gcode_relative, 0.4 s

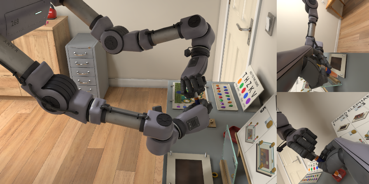R 641 73 193, -1 98 -19, 91 8 40, 8, tips 15 34 124, 21 58 125, 5 57 125, -12 43 56, -28 40 51. L 634 82 214, 35 -24 -91, 48 87 -4, 2, tips 16 -34 107, 22 -58 108, 5 -44 70, -11 -40 62, -27 -38 56. Base. Camera 703 -782 712, -27 83 -49, 96 29 -3

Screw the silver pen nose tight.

T1 G91 G1 X0.0 Y0.0 Z0.0 A0.0 B0.0 C0.0 S0.0
T2 G91 G1 X-2.6 Y-0.6 Z-0.8 A17.0 B-4.4 C-39.9 S0.0
T2 M100 (thumb) 0.3 2.5 1.1
T2 M100 (index) 1.0 -2.0 1.3
T2 M100 (middle) 0.0 -0.1 -1.5
T2 M100 (ring) 0.0 0.0 -1.6
T2 M100 (little) -0.1 0.0 -1.3
